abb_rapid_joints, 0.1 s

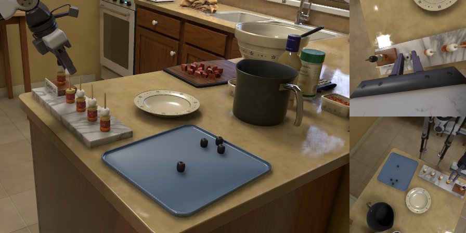R joints -88 90 61 115 88 90 -21, 681 215 121, 46 -6 -88, -12 -99 0, 21. Torso joints 565. Camera 142 -720 466, 66 63 -41, 71 -70 7
MoveAbsJ [-87.7,89.8,60.8,114.9,87.5,90.5,-20.6], vmax, fine, tool0;
g_MoveTo 21.1;
Set_torso [564.8];

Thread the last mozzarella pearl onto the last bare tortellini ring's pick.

MoveAbsJ [-88.8,87.2,63.8,117.2,90.4,88.6,-20.6], vmax, fine, tool0;
g_MoveTo 19.3;
